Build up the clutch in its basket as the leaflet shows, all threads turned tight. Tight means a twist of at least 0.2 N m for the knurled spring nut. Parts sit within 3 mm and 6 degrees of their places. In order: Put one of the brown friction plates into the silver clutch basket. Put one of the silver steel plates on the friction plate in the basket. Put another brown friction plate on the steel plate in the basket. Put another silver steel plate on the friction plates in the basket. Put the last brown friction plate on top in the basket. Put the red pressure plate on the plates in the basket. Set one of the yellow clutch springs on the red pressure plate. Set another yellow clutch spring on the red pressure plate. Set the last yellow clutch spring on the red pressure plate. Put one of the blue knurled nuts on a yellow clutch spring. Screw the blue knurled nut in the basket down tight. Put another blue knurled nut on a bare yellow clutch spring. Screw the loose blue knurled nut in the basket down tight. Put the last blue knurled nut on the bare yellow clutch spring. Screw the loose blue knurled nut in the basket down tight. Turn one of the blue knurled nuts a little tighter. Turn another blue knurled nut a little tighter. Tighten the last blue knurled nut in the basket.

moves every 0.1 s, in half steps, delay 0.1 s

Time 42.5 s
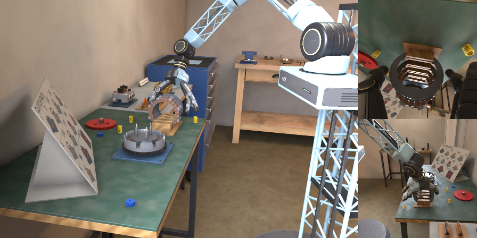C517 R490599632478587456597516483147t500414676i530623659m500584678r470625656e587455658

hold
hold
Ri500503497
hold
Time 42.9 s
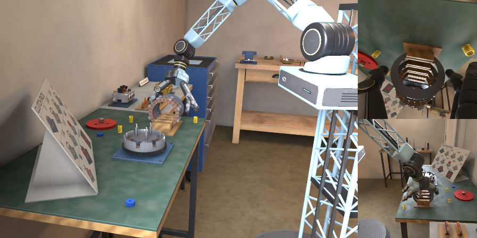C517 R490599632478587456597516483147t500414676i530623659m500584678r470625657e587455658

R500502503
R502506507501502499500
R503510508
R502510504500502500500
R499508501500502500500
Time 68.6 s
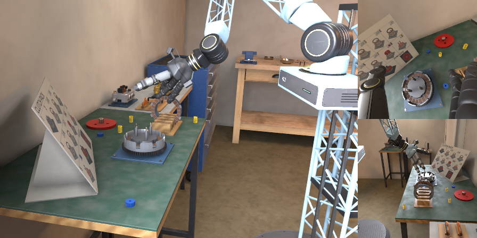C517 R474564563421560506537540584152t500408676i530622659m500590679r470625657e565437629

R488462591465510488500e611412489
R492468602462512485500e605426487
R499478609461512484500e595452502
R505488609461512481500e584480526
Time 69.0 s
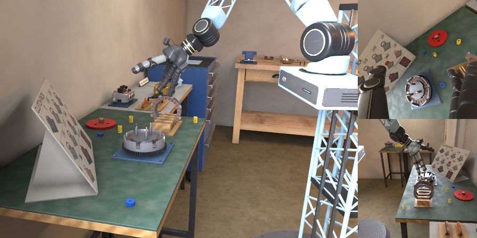C517 R472557582426568495548557567152t500408676i530622659m500590679r470625657e586422627

R512500610462514480500e572502543
R518508609462516480500e559510542
R527516605463516478500
R536524601465516477500
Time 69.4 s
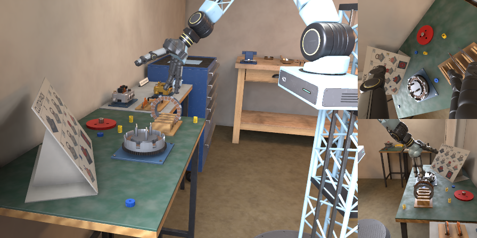C517 R476559604436575483563564544152t500408676i530622659m500590679r470625657e599423635

R542534594465518477500
R546542589466518475500
R551550581467520474500
R552556571469520472500
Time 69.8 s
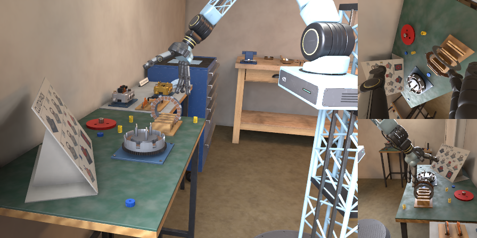C517 R486567623446579472578560519152t500408676i530622659m500590679r470625657e601426639

R553566555470522471500
R548572543471524472500
R531574522476524473500
R513570506480522477500
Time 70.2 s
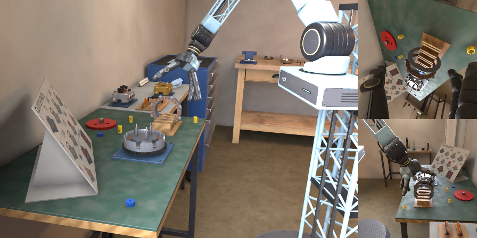C517 R495581632456582462589545494152t500408676i530622659m500590679r470625657e594432643

R495560490486516482500e454536513
R488548484492510491500
R491528486498504496500
R495510493500502497500
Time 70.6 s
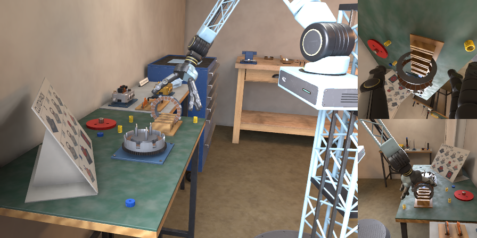C517 R494592629460582460592536483152t500408676i530622659m500590679r470625657e587439646

hold
hold
R494510495i500502498
R490520491t500504500m500496500
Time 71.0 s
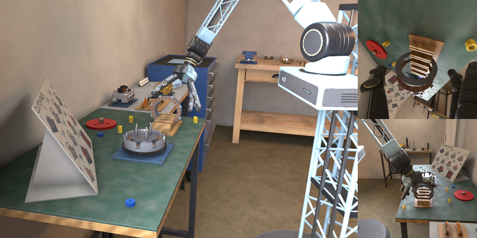C517 R494592629460583460592536483152t500408676i530622659m500590679r470625657e586439645

R485526487t500505500m500495500
R485528487500500503500i500503497
R488526487t500500499m500501500
R489524488t500504501i500502498m500494502r500499501
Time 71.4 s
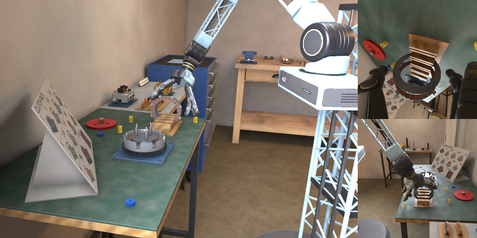C517 R491598626460582460592537483150t500412676i530621660m500586679r470625657e583445648

R491518489t500500499i500504497m500500499r500500499
R494514492t500502501m500498501r500499500
R497508497t500508502i500501499m500490502r500497502
R499502499t500501500i500502498m500501500r500503497
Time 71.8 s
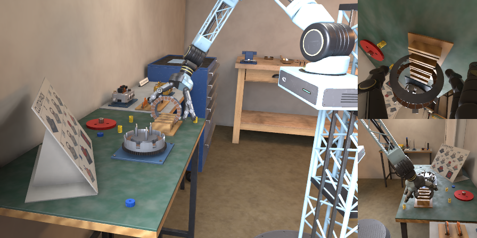C517 R489601625460582460591537483143t500415677i530623658m500582680r470619662e581447649

Rt500505501i500498502m500493501r500504497
Rt500496498i500501499m500506497r500503497
Rt500498499i500501499r500505495
R503500500t500502499m500502498
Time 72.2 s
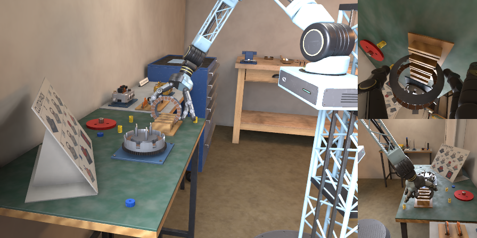C517 R489601625460582460591537483143t500416677i530622659m500582679r470621660e581447649

R504498498501500499500t500505499m500495499
Rt500505499m500495500
Rt500504500m500495500
Rt500502500m500495500
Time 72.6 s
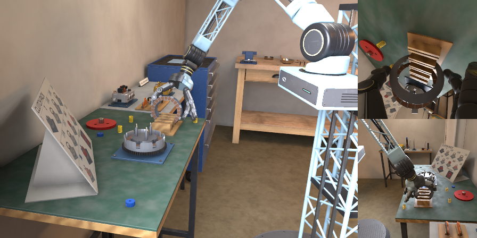C517 R489601624460583460592536483133t500421676i530622659m500577678r470624657e581446648

Rt500502500m500496500
Rt500501501i500502498m500495501r500499501
Rt500507502i500499501m500486502r500496504
Rt500514503i500495504m500477503r500493506
R500498500t500516503i500492506m500477503r500492506
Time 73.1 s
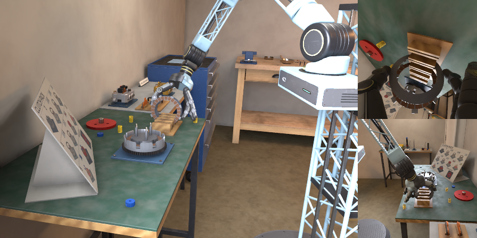C517 R489601625460583460592536483129t500421676i530621661m500574678r470622659e581446648

R500494500t500518502i500491507m500475502r500492506
R500490500i500492506r500492506
R501488499i500492505r500492505
R501486499t500516502i500496503r500492505
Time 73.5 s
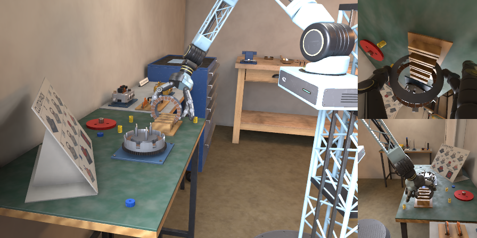C517 R489599625460583460592536483127t500423676i530611668m500573679r470612667e581445648

R500488500i500497502r500492505
R499492501t500515502i500496502m500476501r500492505
Ri500499500m500477502r500492505
Rt500514502i500499501r500492504
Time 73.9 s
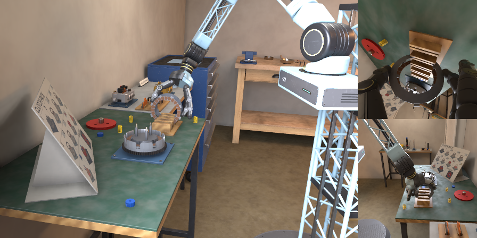C517 R489598624460583460592536483128t500423676i530605672m500574678r470602673e581444647

Rt500513502i500496502m500478502
Rt500514502i500496502
Rt500516502i500502499m500475501r500498501
R500490500m500474501
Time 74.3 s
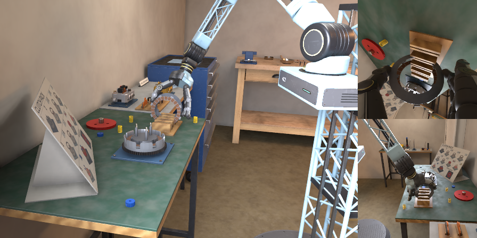C517 R489598624460583460592536483127t500423676i530598676m500574678r470596676e581444647

R500460500
R501428499m500474502e519446463
R501400496e527428446
R500388492501496501500e533422439
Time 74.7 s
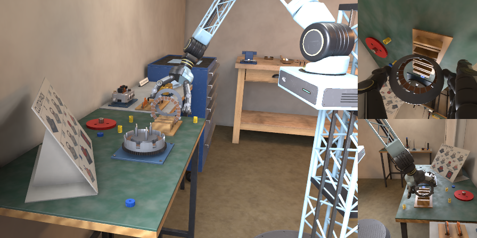C517 R489588624460583460592536483127t500423676i530606672m500574678r470595676e585434640

R496384480506482511500
R492390466514468520500
R489400450519458530500
R486414434522454536500
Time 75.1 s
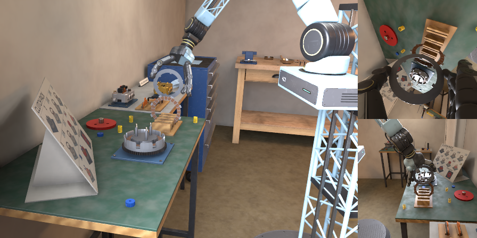C517 R488564620458582460589546500127t500423676i530606672m500574678r470595676e594420629

R484434419524452540500
R482454409524450543500e550506531
R479474401525452544500e543530557
R479488398527454545500
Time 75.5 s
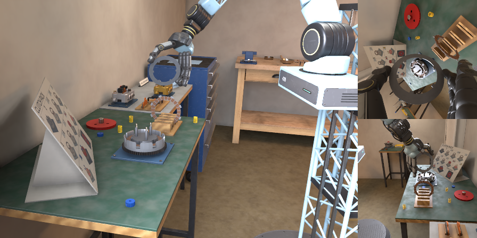C517 R485552602450576459566565538127t500423676i530606672m500574678r470595676e604420632

R478502395528456547500
R478516395530458548500
R477528396531460546500
R479538398531462546500
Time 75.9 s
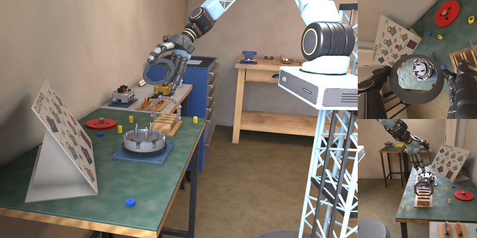C517 R480553581440567457527568568127t500423676i530606672m500574678r470595676e603435648

R480546399532464545500
R482556403535466545500
R484566410538468545500e401604527
R484576416538468545500e395602513
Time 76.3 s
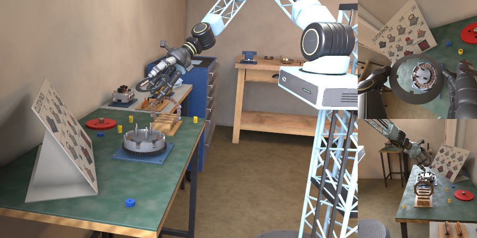C517 R476562561431558456488550586127t500423676i530606672m500574678r470595676e587456658

R487582427538470542500e394596499
R490586443539472537500e402588490
R493582459537476533500e417576485
R496572475530482527500
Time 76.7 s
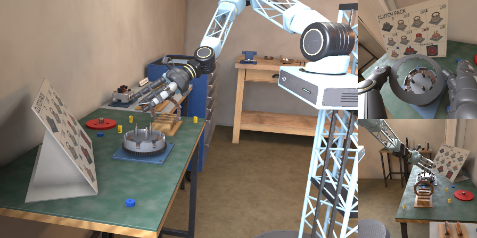C517 R473579547425549456458517589127t500423676i530606672m500574678r470595676e567474657

R499560489519488517500
R501546496512494508500
R503524500506498503500
R501506499
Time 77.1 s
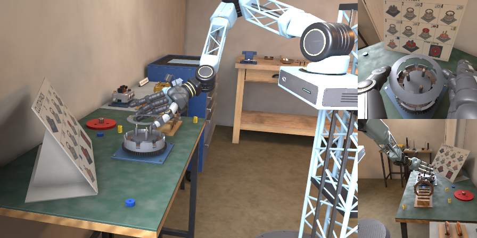C517 R473590545423546456450500587127t500423676i530606672m500574678r470595676e561482656

hold
hold
R500502500
R499506501
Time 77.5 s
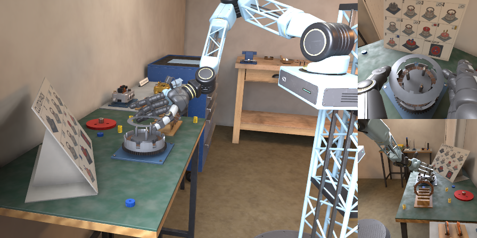C517 R473590545423546456450499587127t500423676i530606672m500574678r470595676e561482656

R499510501501498499500
R499510501503498500500
R499510501
R497510500501498501500
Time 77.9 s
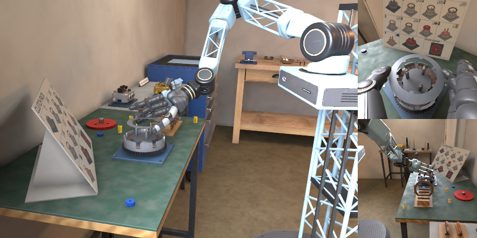C517 R472592545423547456450498586127t500423676i530606672m500574678r470595676e560483656

R497512500
R500512500
R500510500
R500510500
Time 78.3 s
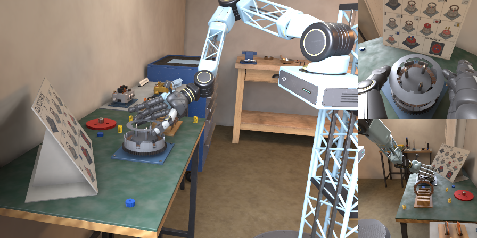C517 R472595545424547456449498586127t500423676i530606672m500574678r470595676e559486656

R500512500
R500512500
R500512500
R500510500
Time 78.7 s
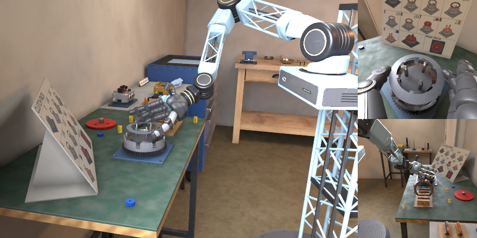C517 R472597545424547456449498586127t500423676i530606672m500574678r470595676e559488657

R500510500
R500510500
R501512499
R501512499
